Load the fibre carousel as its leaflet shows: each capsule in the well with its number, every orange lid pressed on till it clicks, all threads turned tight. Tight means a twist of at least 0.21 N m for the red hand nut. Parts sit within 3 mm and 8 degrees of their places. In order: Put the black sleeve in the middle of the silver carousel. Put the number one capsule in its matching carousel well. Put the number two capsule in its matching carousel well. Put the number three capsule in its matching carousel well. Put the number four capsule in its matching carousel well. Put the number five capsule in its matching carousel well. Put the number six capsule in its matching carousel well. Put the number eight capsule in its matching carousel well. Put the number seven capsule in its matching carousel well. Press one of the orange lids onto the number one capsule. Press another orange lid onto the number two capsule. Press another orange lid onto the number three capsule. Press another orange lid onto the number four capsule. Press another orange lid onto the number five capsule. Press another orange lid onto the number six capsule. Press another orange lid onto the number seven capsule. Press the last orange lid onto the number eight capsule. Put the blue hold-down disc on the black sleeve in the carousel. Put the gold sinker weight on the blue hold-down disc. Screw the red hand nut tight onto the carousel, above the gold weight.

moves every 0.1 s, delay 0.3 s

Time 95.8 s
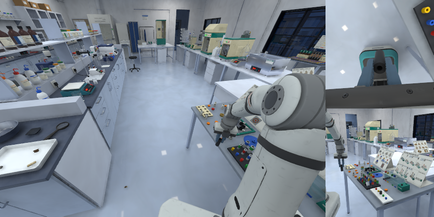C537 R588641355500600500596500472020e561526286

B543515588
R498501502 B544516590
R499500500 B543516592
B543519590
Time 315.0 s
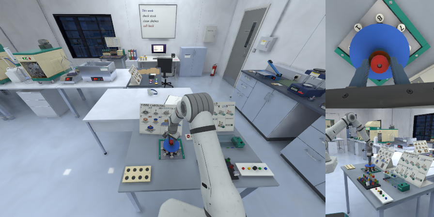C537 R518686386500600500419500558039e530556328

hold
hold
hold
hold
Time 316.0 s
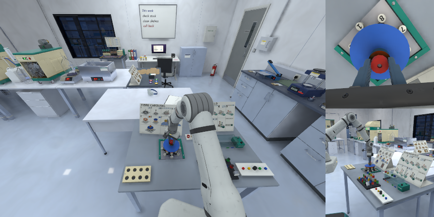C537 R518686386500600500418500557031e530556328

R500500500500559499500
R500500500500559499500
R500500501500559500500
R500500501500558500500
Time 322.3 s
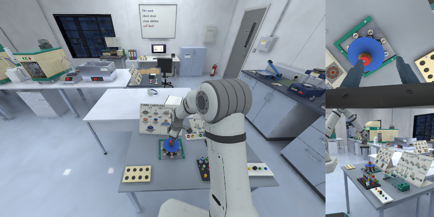C537 R521659369500600500454500411060e535534305

done
